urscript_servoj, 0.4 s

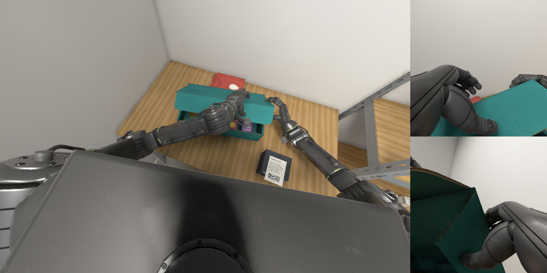R joints 21 45 -51 71 21 51 60, 533 -195 971, 42 86 -29, 57 -1 82, 47, tips 12 11 104, 17 70 105, 4 70 105, -11 70 103, -23 65 92. L joints 29 17 -62 119 -11 -66 77, 466 -88 1048, 33 -51 -79, -92 2 -40, 56, tips 13 -5 105, 18 -73 105, 3 -73 105, -11 -74 102, -23 -75 92. Torso joints 844. Base. Camera 112 9 1491, 40 7 -91, 18 -98 0
servoj([0.3706, 0.7896, -0.8969, 1.2466, 0.3580, 0.8842, 1.0399]) # right
rq_move(107) # right
set_thumb([0.012, 0.011, 0.104]) # right
set_index([0.017, 0.070, 0.105]) # right
set_middle([0.004, 0.070, 0.105]) # right
set_ring([-0.011, 0.070, 0.103]) # right
set_little([-0.023, 0.065, 0.092]) # right
servoj([0.5038, 0.2958, -1.0785, 2.0761, -0.1944, -1.1534, 1.3524]) # left
rq_move(79) # left
set_thumb([0.013, -0.005, 0.105]) # left
set_index([0.018, -0.073, 0.105]) # left
set_middle([0.003, -0.073, 0.105]) # left
set_ring([-0.011, -0.074, 0.102]) # left
set_little([-0.023, -0.075, 0.092]) # left
set_torso([0.844])
set_base([0.000, 0.000, 0.0000])

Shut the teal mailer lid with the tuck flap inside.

servoj([0.3704, 0.7871, -0.8965, 1.2442, 0.3590, 0.8845, 1.0396]) # right
rq_move(112) # right
set_index([0.018, 0.068, 0.105]) # right
set_middle([0.003, 0.068, 0.105]) # right
set_ring([-0.011, 0.070, 0.102]) # right
servoj([0.4938, 0.2998, -1.0798, 2.0635, -0.2043, -1.1332, 1.3580]) # left
rq_move(78) # left
set_thumb([0.013, -0.006, 0.105]) # left
set_middle([0.004, -0.073, 0.105]) # left
set_ring([-0.011, -0.073, 0.102]) # left
set_little([-0.023, -0.076, 0.092]) # left
set_base([0.000, 0.000, 0.0001])
